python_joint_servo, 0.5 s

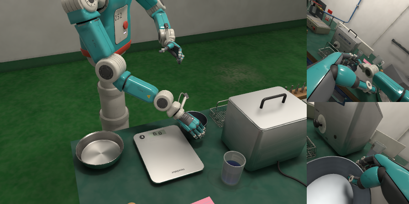R joints 21 4 -10 54 -11 -17 56, 434 -121 40, 37 34 -86, 87 -46 19, 18, tips 10 17 82, 14 45 83, 3 45 82, -8 46 80, -19 46 72. L joints 7 58 -51 121 40 8 93, 257 35 220, -3 -100 -4, -99 2 14, 63, tips 10 8 81, 14 -69 82, 3 -70 83, -8 -70 80, -19 -69 68. Torso joints 473. Camera 579 -795 641, -35 74 -58, 91 42 0
right.servo_j([0.371, 0.062, -0.180, 0.935, -0.197, -0.304, 0.983])
right.gripper.move(0.018)
right.move_thumb(0.010, 0.017, 0.082)
right.move_index(0.014, 0.045, 0.083)
right.move_middle(0.003, 0.045, 0.082)
right.move_ring(-0.008, 0.046, 0.080)
right.move_little(-0.019, 0.046, 0.072)
left.servo_j([0.118, 1.007, -0.893, 2.114, 0.691, 0.133, 1.620])
left.gripper.move(0.063)
left.move_thumb(0.010, 0.008, 0.081)
left.move_index(0.014, -0.069, 0.082)
left.move_middle(0.003, -0.070, 0.083)
left.move_ring(-0.008, -0.070, 0.080)
left.move_little(-0.019, -0.069, 0.068)
torso.move(0.473)

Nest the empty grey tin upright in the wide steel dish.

right.servo_j([0.374, 0.060, -0.179, 0.931, -0.200, -0.304, 0.983])
right.gripper.move(0.004)
right.move_thumb(0.010, 0.023, 0.082)
right.move_index(0.014, 0.038, 0.083)
right.move_middle(0.003, 0.037, 0.082)
right.move_ring(-0.008, 0.036, 0.080)
right.move_little(-0.018, 0.036, 0.072)
left.servo_j([0.120, 1.006, -0.894, 2.113, 0.691, 0.133, 1.620])
